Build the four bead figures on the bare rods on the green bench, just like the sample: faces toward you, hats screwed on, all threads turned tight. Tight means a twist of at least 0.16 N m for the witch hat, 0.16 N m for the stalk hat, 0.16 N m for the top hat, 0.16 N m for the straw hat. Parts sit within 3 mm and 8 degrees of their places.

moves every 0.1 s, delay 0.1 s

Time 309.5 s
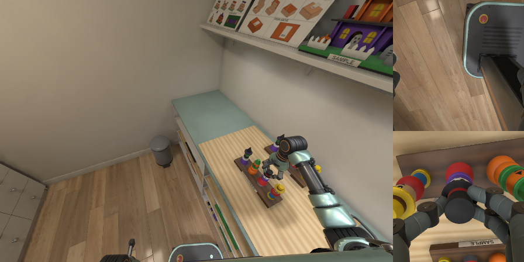C544 R595661336500600500477500597019t500481645i512517646m488517646e603617259 L436702248500600500600500505126t500575645i512426647m488426647e438609176

R498499500500558500500t500518492i500486495m500488496
R498499500500557500500
R498499500500558499500t500518492
R498498500500557499500i500485495
R499498500500558500500
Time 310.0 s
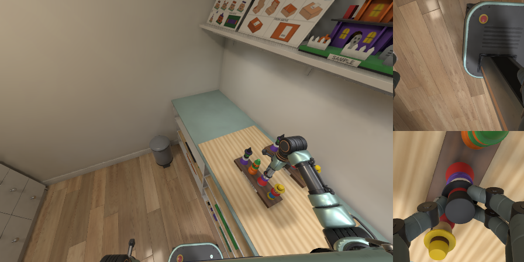C544 R594662336500600500574500567019t500482645i512517646m488517646e603618259 L436702248500600500600500505126t500575645i512426647m488426647e438609177

R499499500500558500500
R499499500500558500500t500515494i500488496m500490497
R499499500500558500500t500513495i500489496m500492497
R499499500500557500500
R500499500500556500500
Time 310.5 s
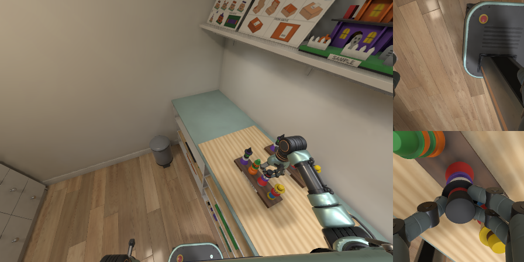C544 R594662337500600500594500466019t500482645i512518647m488518646e603618259 L436702248500600500600500505126t500575645i512426647m488426647e438609176

R500499500500557500500
R500499500500547500500
R499499499500524500500
hold
hold
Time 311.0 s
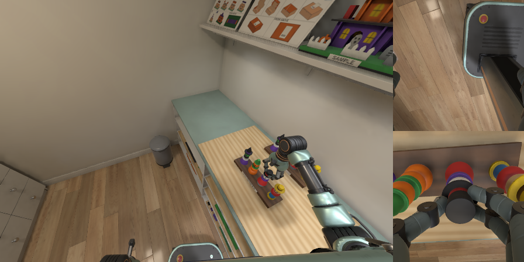C544 R594662337499600500537500407019t500482645i512518647m488518646e603618260 L436702248500600500600500505126t500575645i512426647m488426647e438609176

hold
hold
R499498499500499500500t500508498i500493498m500495499
R499498499500498500500t500501500i500499500m500499500
R499498499501497500500t500499500i500501500m500501500
R499498499501493499500t500498500i500503500m500503500
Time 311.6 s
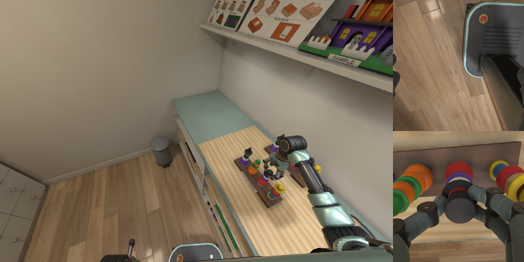C544 R594662337499600500538500408020t500481645i512518647m488518646e603618260 L436702248500600500600500505126t500575645i512426647m488426647e438609176

R499499499500475499500t500497500i500503500m500504500
R499499499500455500500
R499499499500446500500i500503500
R499499499500443500500t500499500
R499499499500442500500t500499500
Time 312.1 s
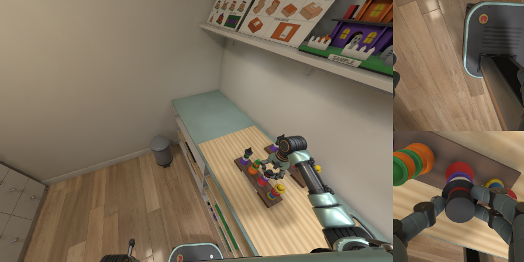C544 R594661337500600500582500443028t500477646i512522647m488522647e603618259 L436702248500600500600500505126t500575645i512426647m488426647e438609176

R500499499500443500500t500499500m500501500
R500499499500444500500t500499500
R499499499500443500500
R499499498500443500500
R500499498500443500500
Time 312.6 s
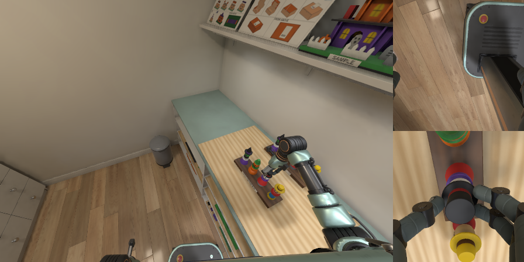C544 R594661337500600500590500544030t500476646i512524647m488523647e603618259 L436702248500600500600500505126t500575645i512426647m488426647e438609176

R501499499500444500500
R500499499500444500500
R500499499500444500500
R500499500500443500500
R500499500500443500500
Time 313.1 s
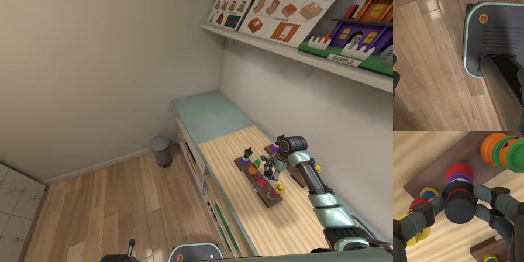C544 R594661336500600500517500599031t500476646i512524647m488523647e603617259 L436702248500600500600500505126t500575645i512426647m488426647e438609176

R500499500500445500500
R500499499500443500500
R500499500500443500500
R500499500500444500500
R499499500500444500500
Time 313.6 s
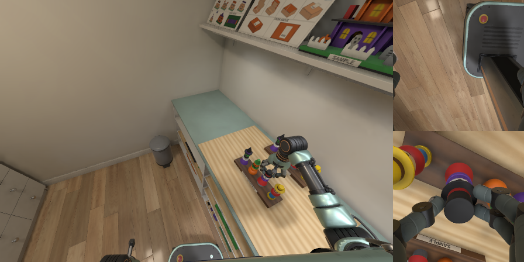C544 R595661337500600500415500553031t500476646i512524647m488523647e604617259 L436702248500600500600500505126t500575645i512426647m488426647e438609176

R499499500500443500500
R499499500500443500500
R500499500500443500500
R499499500500443500500
R499499500501444500500
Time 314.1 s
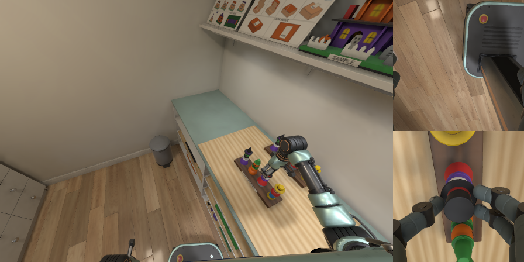C544 R595661337500600500412500453031t500476646i512524647m488523647e603617260 L436702248500600500600500505126t500575645i512426647m488426647e438609176

R499499499500443500500
R499499499500445500500
R499499500500461500500
R499499499500482500500
R499499499
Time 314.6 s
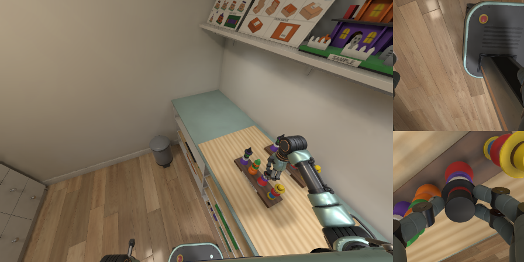C544 R594661337500600500488500401031t500476646i512524647m488523647e603618260 L436702248500600500600500505126t500575645i512426647m488426647e438609176

hold
Rt500502500i500497500m500498500
Rt500505500i500494500m500495500
Rt500505500
Rt500505500i500494500m500495500
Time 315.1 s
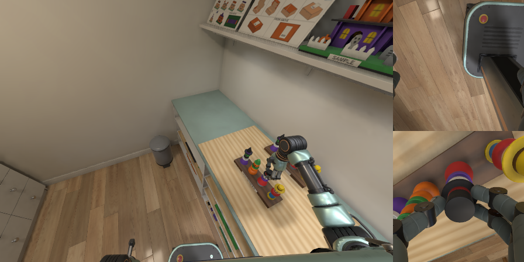C544 R594661337500600500492500400025t500479646i512520647m488521647e603618260 L436702248500600500600500505126t500575645i512426647m488426647e438609176

Rt500502499i500497499m500499500
Rt500510496i500492497m500494498
R500499499500501500500t500516493i500487495m500489496
R500499499500517500500t500517493i500486495m500488496
R500499499500540500500
R500498499500553499500t500513495i500489496m500492497
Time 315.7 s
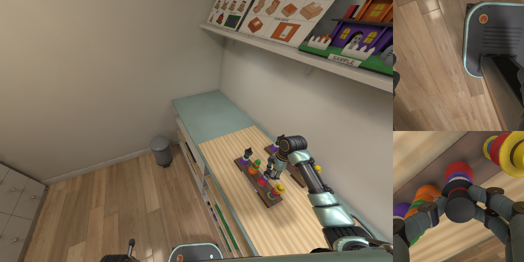C544 R594662337500600500474500403019t500481645i512518647m488517646e603617259 L436702248500600500600500505126t500575645i512426647m488426647e438609176

R500498499500557499500
R500499498501557500500
R499499498501558500500
R499498498500558500500
R499498498500558500500t500515495i500488496m500491497
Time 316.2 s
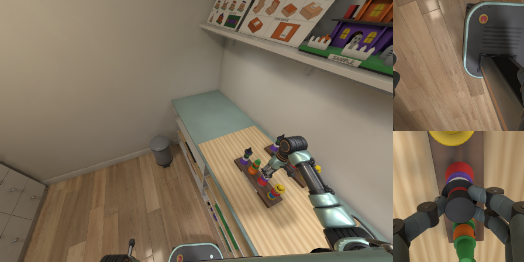C544 R595662337500600500403500475019t500481645i512518647m488517646e603617259 L436702248500600500600500505126t500575645i512426647m488426647e438609176

R499498498500557500500t500518493i500486495m500489496
R498498498500556500500t500514495i500489496m500492497
R498499498500557500500t500512495
R498499499500557500500t500514495
R498498499500556500500t500516494i500487496m500490497
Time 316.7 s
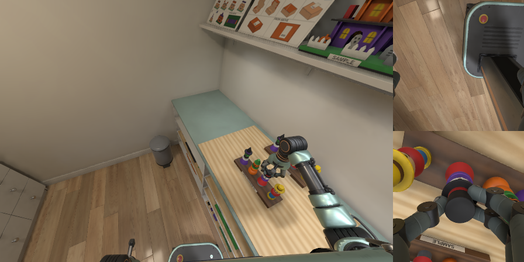C544 R595662336500600500431500573019t500481645i512518647m488517646e603617259 L436702248500600500600500505126t500575645i512426647m488426647e437609176

R498498499500558500500t500518493i500486495m500489496
R498499499500557500500t500517493
R497499500501556500500
R497498500501558500500
R498498500500558500500
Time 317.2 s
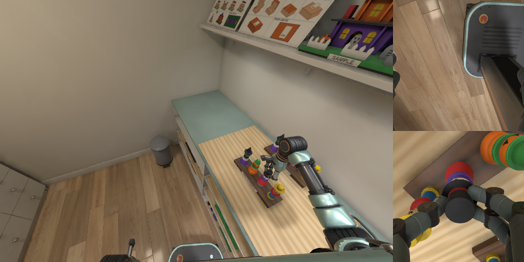C544 R594662336500600500519500598019t500482645i512518647m488517646e603617259 L436702248500600500600500505126t500575645i512426647m488426647e437609176

R498499501500556500500
R498499501500558500500t500515494i500488496m500491497
R498498501500558500500i500487496m500490497
R499499501500558500500t500516493i500487495
R499499501500558500500t500516494
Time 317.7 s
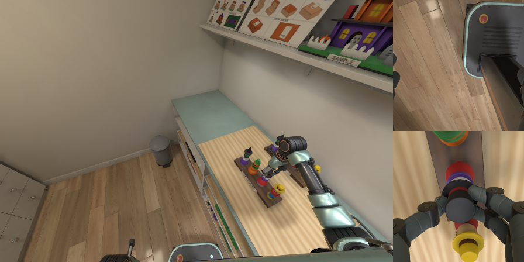C544 R594662337499600500598501519019t500482645i512518647m488517646e603618259 L436702248500600500600500505126t500575645i512426647m488426647e438609177

R499499501500557499500
R500499501500558499500t500513495i500488496m500491497
R500499501500557500500t500511496i500489497m500493498
R500499500500557500500i500490497
R500499500500547500500t500510496
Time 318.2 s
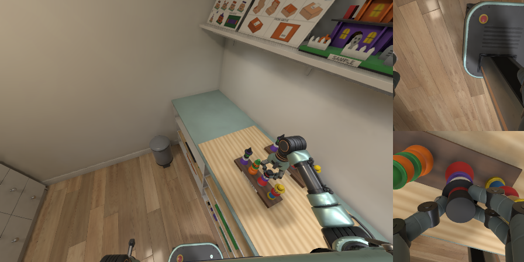C544 R594662337500600500564500423019t500482645i512518647m488518646e603618260 L436702248500600500600500505126t500575645i512426647m488426647e438609177

R500499500500523500500
hold
hold
Rt500508497i500492497m500494498
R500498499501498500500t500503499i500497499m500498499
R500498499501497500500t500499500i500501500m500501500
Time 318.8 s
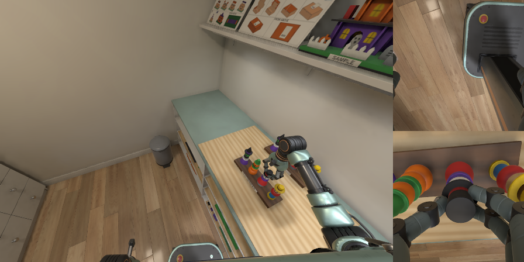C544 R594662337500600500537500407019t500481645i512518647m488518646e603618260 L436702248500600500600500505126t500575645i512426647m488426647e438609176

R500498499500493500500t500498500i500502500m500502500
R499499499500475500500t500497500i500503500m500503500
R499499499500455500500t500497500i500504500m500504500
R499499499500446500500
R499499499500444500500
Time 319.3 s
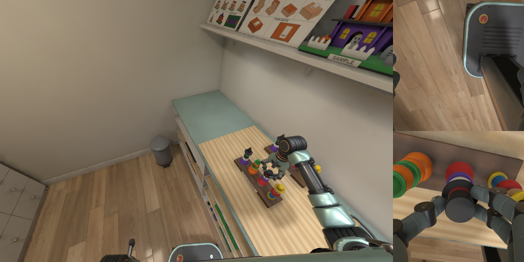C544 R594662337500600500569500428027t500478646i512522647m488521646e603618259 L436702248500600500600500505126t500575645i512426647m488426647e438609176

R499499499500444500500t500499500
R499499499500443500500
R499499498500444500500
R500499498500443500500
R500499499500442500500
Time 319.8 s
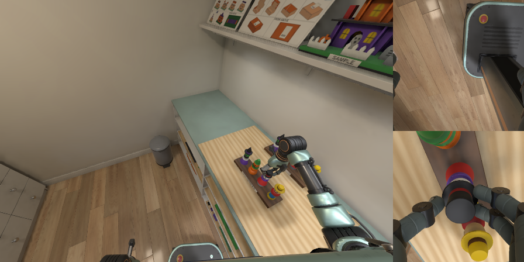C544 R594662337500600500597500524030t500476646i512524647m488523647e603618259 L436702248500600500600500505126t500575645i512426647m488426647e438609176

R500499499500443500500
R500499499500443500500
R500499499500448500500
R500499499500467500500
hold
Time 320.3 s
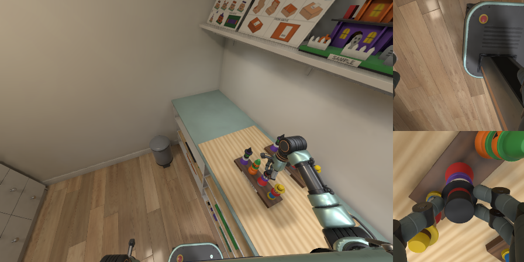C544 R594662336500600500528500596030t500476646i512524647m488523647e603618259 L436702248500600500600500505126t500575645i512426647m488426647e438609176

hold
hold
Rt500505500i500494499m500495500
hold
Rt500505500i500494500m500495500
Rt500501500i500495500m500495500
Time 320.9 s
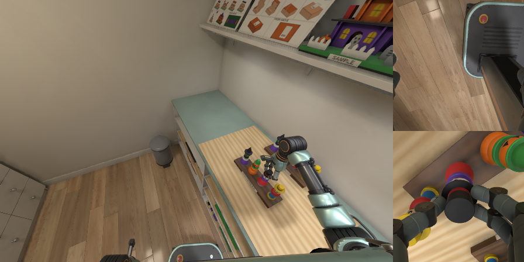C544 R595662336500600499518500598024t500479646i512520647m488520647e603618259 L436702248500600500600500505126t500575645i512426647m488426647e438609176

Rt500502500i500499500m500499500
Rt500511496i500493497m500493497
Rt500520491i500487494m500486494
Rt500526487i500482492m500481492
R499499500501511500500t500524488i500483493m500482493
R499500500501532500500t500524489i500483493
R499500500500548500500
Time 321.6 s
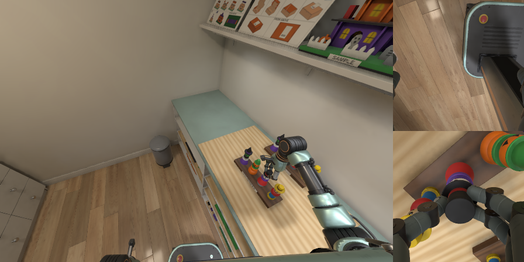C544 R594662336500600499520500598018t500482645i512517646m488517646e603618259 L436702248500600500600500505126t500575645i512426647m488426647e438609176

R499500500500553500500
R499500500500552500500
R499500500500552500500
R499500500500553500500
R499500500500553500500
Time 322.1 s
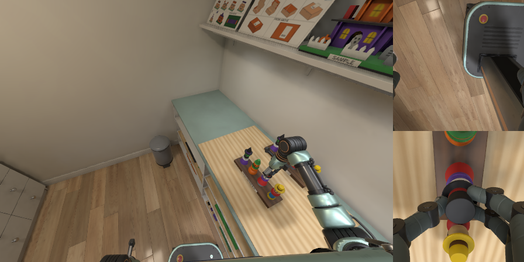C544 R594662337500600500593500538018t500482645i512517646m488517646e603618259 L436702248500600500600500505126t500575645i512426647m488426647e438609177

R500500500500553500500
R500500500500554500500
R500500500500542500500
R499500499500521500500
Ri500485494m500480492
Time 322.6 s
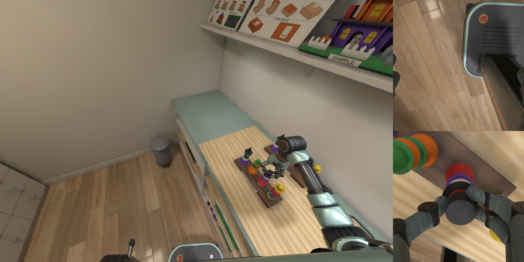C544 R594662337500600500586500449017t500482645i512515645m488519646e603618259 L436702248500600500600500505126t500575645i512426647m488426647e438609176

hold
hold
Rt500512496i500493498m500489497
R499499497t500501500i500499500m500499500
R499498497t500499500i500501500m500501500
R499497498t500498500i500503500m500503500
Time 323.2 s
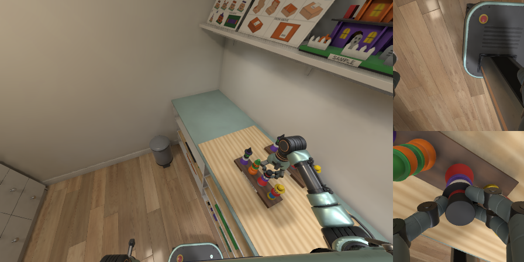C544 R594662337500600500584500445020t500481646i512516646m488520647e603618259 L436702248500600500600500505126t500575645i512426647m488426647e438609176

R500489499t500497499i500503499m500504499
R504480501t500493500i500508500m500507500
R512471504t500482499i500519500m500515500
R519467507t500480499i500518501m500514500
R522464509t500488500m500510500
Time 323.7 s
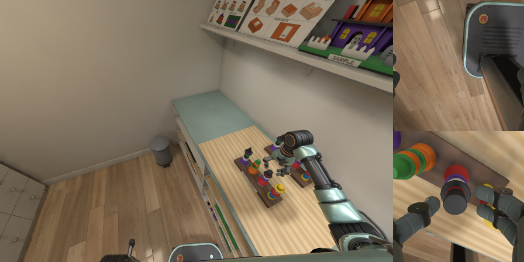C544 R598653339500600500584500445046t500467645i512529646m488531647e607614262 L436702248500600500600500505126t500575645i512426647m488426647e438609177

R522466509t500497500
R518471507
R513477505
R506487502
hold
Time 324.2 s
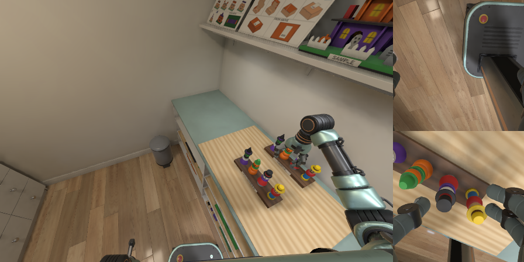C544 R608638343500600500583500445060t500460645i512538646m488537646e615604267 L436702248500600500600500505126t500575645i512426647m488426647e438609176

hold
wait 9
R499499500
hold
R499499499
hold
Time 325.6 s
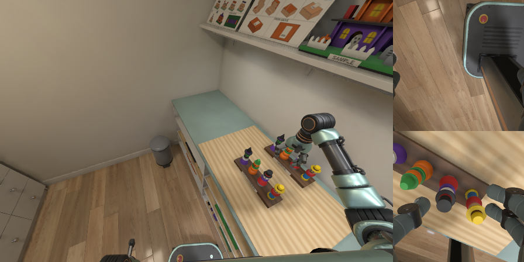C544 R608638343500600500584500445060t500460645i512538646m488537646e615604268 L436702248500600500600500505126t500575645i512426647m488426647e438609176

hold
R499499499
hold
hold
hold
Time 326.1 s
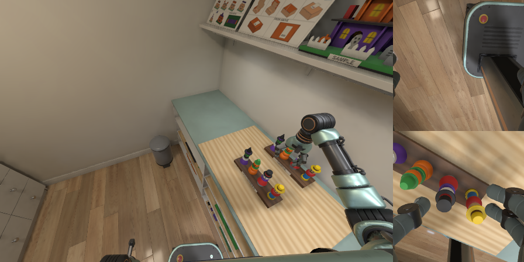C544 R608638343500600500584500445060t500460645i512538646m488537646e615604268 L436702248500600500600500505126t500575645i512426647m488426647e438609176

done
